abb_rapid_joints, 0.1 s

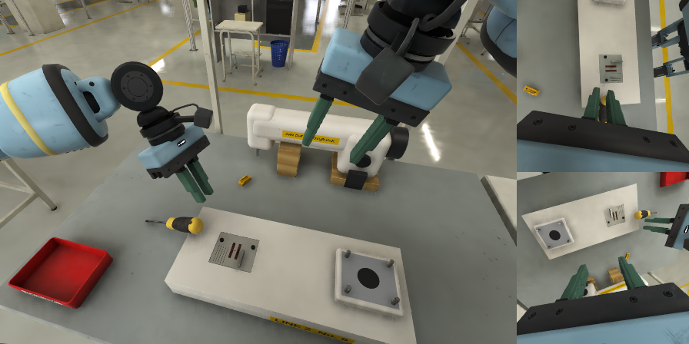R joints 123 30 -72 108 -76 96 -87, 423 -65 331, 11 22 -97, 17 96 23, 56. L joints 104 44 -80 100 112 -84 123, 455 144 172, -23 -40 -88, -92 39 6, 13. Torso joints 457. Base. Head 6 45. Camera 164 7 527, 71 7 -70, 10 -99 0
T_ROB_R: MoveAbsJ [123.4,29.6,-72.0,108.2,-75.8,95.8,-86.7], vmax, fine, tool0;
T_ROB_R: g_MoveTo 55.9;
T_ROB_L: MoveAbsJ [104.4,44.3,-80.3,100.2,111.9,-84.1,123.2], vmax, fine, tool0;
T_ROB_L: g_MoveTo 13.1;
Set_torso [457.4];
Set_base [0.0,0.0,0.0];
Set_head [5.7,44.6];

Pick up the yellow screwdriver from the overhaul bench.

T_ROB_L: MoveAbsJ [103.1,49.5,-80.2,102.6,109.7,-83.6,121.7], vmax, fine, tool0;
T_ROB_L: g_MoveTo 45.9;
Set_base [0.0,0.1,0.0];
